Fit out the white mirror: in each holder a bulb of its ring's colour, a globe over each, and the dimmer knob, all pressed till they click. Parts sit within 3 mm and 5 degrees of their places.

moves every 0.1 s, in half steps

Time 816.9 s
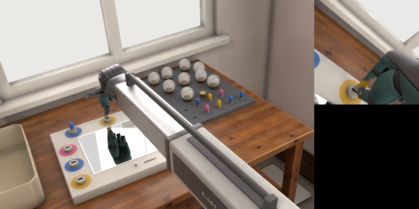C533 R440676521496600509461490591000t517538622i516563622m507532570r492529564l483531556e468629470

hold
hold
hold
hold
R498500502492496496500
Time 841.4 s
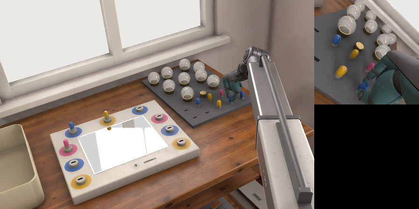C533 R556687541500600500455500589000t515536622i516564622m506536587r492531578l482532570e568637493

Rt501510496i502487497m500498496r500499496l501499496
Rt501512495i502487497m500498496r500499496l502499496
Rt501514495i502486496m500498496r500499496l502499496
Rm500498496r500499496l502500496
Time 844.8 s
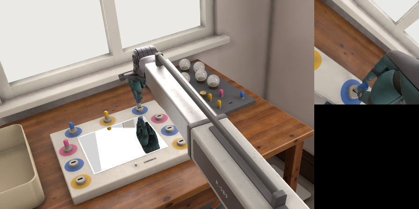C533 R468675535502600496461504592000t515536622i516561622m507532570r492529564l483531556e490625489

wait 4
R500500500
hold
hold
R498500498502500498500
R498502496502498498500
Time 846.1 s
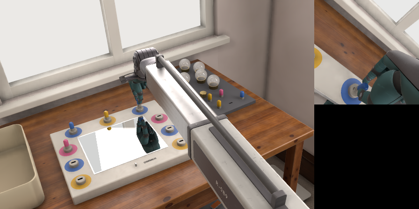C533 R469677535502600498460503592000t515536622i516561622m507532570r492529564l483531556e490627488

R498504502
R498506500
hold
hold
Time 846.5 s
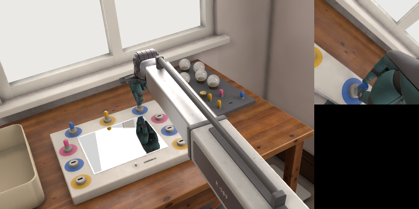C533 R468678535502600498460503592000t515536622i516561622m507532570r492529564l483531556e490628488

hold
R500502500
R500506500t502511496i502490498
Rt501504499i501497500r500500499
R498504500t500499500i500499500r500499500
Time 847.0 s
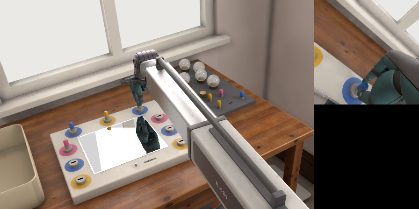C533 R469678535502600498460503592000t516536622i516562622m507532570r492529564l483531556e490628488

Ri499500500r499500500
R500498500t500499500i500501500r500501500
R500492500i500501500
R500486500t500497500i500503500r500500499
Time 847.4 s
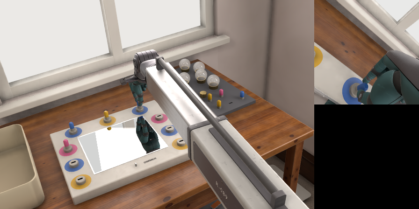C533 R469678535502600498460503592000t515534622i516563622m507532570r492529565l483531557e490628488

R498478502t500496500i500505500
R498474506m500500503r500500502l500500502
R493480518t500494500i500504500r499501505l499501505
R490488530m499502510r499501506l500500506
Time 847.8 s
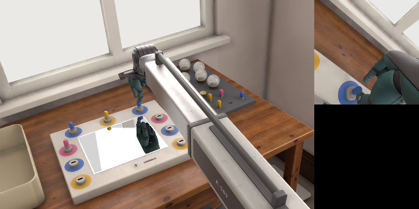C533 R468674537502600498460503592006t515529622i516568623m507532572r492529567l482531559e490624490

R493500528m499501507r499500503l500500509
R495510518i499500500m499503510r500501503l500500505
R500516506m500502507r500501503l500502504
R502520496m500502507r500501503l500502504
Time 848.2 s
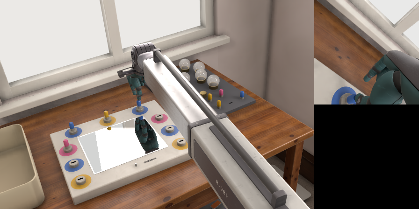C533 R467674541502600498460503592011t515526622i515569623m506535583r492530573l482532566e489625494

R502524492m500501503r500501503l500501502
R502530494m500501502r500501503l500500502
R502532498
R500532500t499495502l501500503
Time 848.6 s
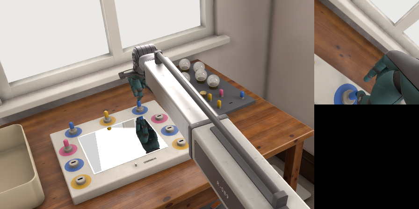C533 R468675539502600497460503592006t516531620i515569623m507536586r492532576l482532568e489626493

R500532500t499492503r500500501
Rt499491504
R500530502t499489505
Rt499488505
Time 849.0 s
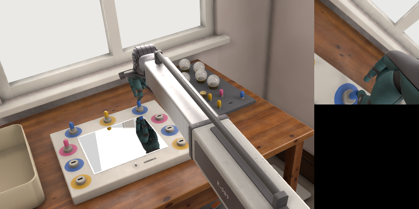C533 R468676539502600497460504592006t515532619i515569623m507536587r492532578l482532570e489626494

R498528502t499487505
R498522504t499486505
R496510508t499485505
R496498508t500485505
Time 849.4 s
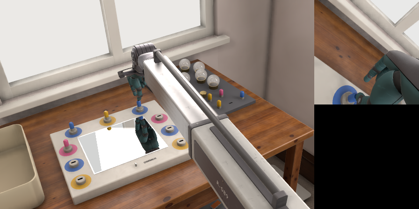C533 R467675541502600497460504592011t515526622i515569623m507536587r492532578l482532570e489625495

R500486504
R516476501t500494501
R536468500t500506498
R560476501502498500500t500509497
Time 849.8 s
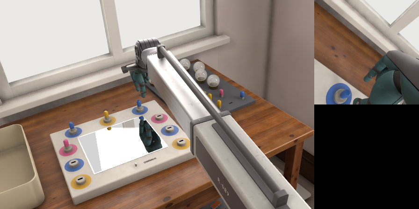C533 R472670541502600498460503592017t515520624i515569623m507536587r492532578l482532570e492621494

R578486502t500508498
R590496503502498500500
R596500503502496500500
R596502503500496502500
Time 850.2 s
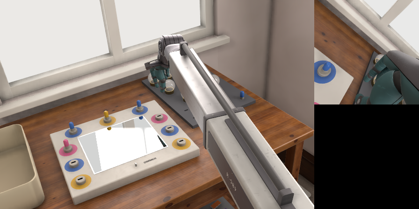C533 R492669542501600499458501591012t515526622i515569623m507536587r492532578l482532570e509620494

R596504503500496502500
R596506503502496500500
R594506503502496500500
R588510503
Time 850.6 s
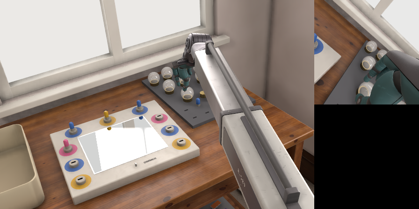C533 R510670542500600500455500589012t515526622i515569623m507536587r492532578l482532570e528621494

R578516502500498500500
R560520501
R542522500
R522522501
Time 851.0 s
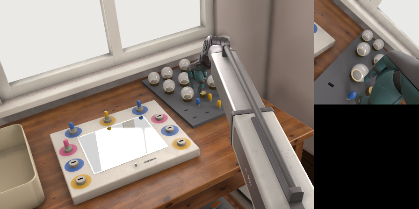C533 R524674542500600500455500589012t515526622i515569623m507536587r492532578l482532570e540625494

R510518501
R502510500
hold
hold
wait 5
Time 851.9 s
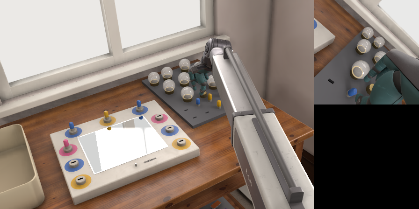C533 R525676542500600500455500589012t515526622i515569623m507536587r492532578l482532570e541627494

R498512500
R498526500
R498536500
R498538500
